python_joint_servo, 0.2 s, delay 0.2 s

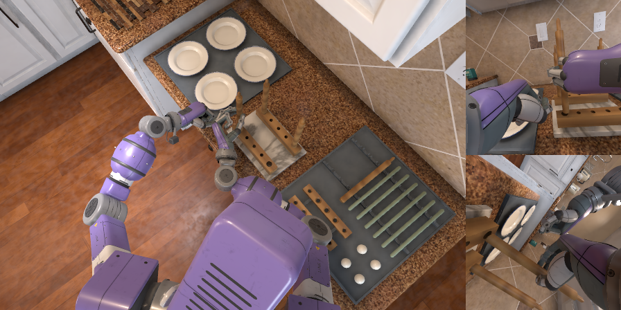R joints 74 6 -73 86 -41 -59 -7, 638 77 191, 90 -43 1, 43 90 0, 15, tips 14 32 124, 24 62 125, 6 62 126, -10 43 56. L joints 66 39 -34 76 93 -46 -18, 626 164 112, 8 -57 -82, -87 36 -33, 0, tips 35 -65 102, 21 -42 63, 5 -40 64, -10 -38 59. Torso joints 418. Base. Camera 192 -50 1118, 31 12 -94, 22 -98 -5
right.servo_j([1.293, 0.110, -1.274, 1.499, -0.710, -1.038, -0.114])
right.gripper.move(0.015)
right.move_thumb(0.014, 0.032, 0.124)
right.move_index(0.024, 0.062, 0.125)
right.move_middle(0.006, 0.062, 0.126)
right.move_ring(-0.010, 0.043, 0.056)
left.servo_j([1.145, 0.685, -0.588, 1.328, 1.615, -0.798, -0.315])
left.gripper.move(0.000)
left.move_thumb(0.035, -0.065, 0.102)
left.move_index(0.021, -0.042, 0.063)
left.move_middle(0.005, -0.040, 0.064)
left.move_ring(-0.010, -0.038, 0.059)
torso.move(0.418)
base.move(0.000, 0.000, 0.000)

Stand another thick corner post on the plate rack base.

right.servo_j([1.298, 0.101, -1.269, 1.480, -0.703, -1.026, -0.111])
right.gripper.move(0.001)
right.move_thumb(0.014, 0.043, 0.121)
right.move_index(0.023, 0.059, 0.124)
right.move_middle(0.006, 0.055, 0.124)
left.servo_j([1.145, 0.685, -0.587, 1.327, 1.616, -0.798, -0.317])
left.move_thumb(0.034, -0.066, 0.101)
left.move_index(0.021, -0.042, 0.064)
left.move_ring(-0.010, -0.037, 0.059)
